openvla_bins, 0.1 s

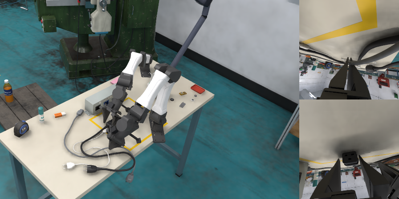R -221 132 1706, -50 87 -1, 80 46 -39, 54. L -192 240 1558, -78 55 30, 18 67 -72, 5. Camera 2039, 13 -78 -61

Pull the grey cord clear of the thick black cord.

128 128 128 127 128 128 122 130 126 127 128 124 126 0
